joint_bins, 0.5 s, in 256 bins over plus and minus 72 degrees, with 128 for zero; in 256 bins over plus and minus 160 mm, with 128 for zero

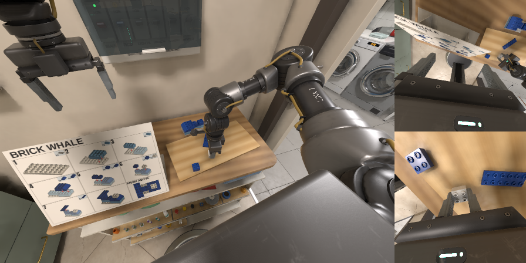R joints 97 36 -116 121 -68 -6 -78, 432 -246 41, 0 0 -100, 94 -33 0, 30. L joints 155 0 -146 96 -27 60 -172, 498 101 402, 0 0 -100, 0 -100 0, 110. Torso joints 745. Head -24 48. Camera 123 -32 600, 61 -27 -74, -41 -91 0

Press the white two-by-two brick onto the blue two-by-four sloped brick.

134 124 131 116 125 140 143 45 128 128 128 127 128 129 128 255 127 128 128
